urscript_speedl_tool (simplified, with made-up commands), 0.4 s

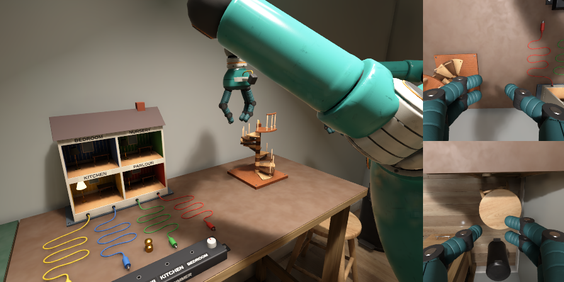R 518 245 939, 0 100 0, -57 0 82, 30, tips 0 -24 145, 12 23 146, -12 23 146. L 79 138 717, 3 100 -1, -88 2 -47, 30, tips 0 24 145, 12 -23 146, -12 -23 146. Base. Camera 1183, -1 29 96, 100 2 0

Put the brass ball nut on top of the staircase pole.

right: speedl(in_tool([0.000, 0.000, 0.000, 0.00, 0.00, 0.00]), a=5)
right: rq_move(194)
right: set_thumb([0.000, 0.000, 0.000])
right: set_index([0.000, 0.000, 0.000])
right: set_middle([0.000, 0.000, 0.000])
left: speedl(in_tool([0.093, 0.179, 0.173, -0.03, -0.04, 0.42]), a=5)
left: rq_move(193)
left: set_thumb([0.000, 0.000, 0.000])
left: set_index([0.000, 0.000, 0.000])
left: set_middle([0.000, 0.000, 0.000])
set_base([0.000, 0.000, 0.000])
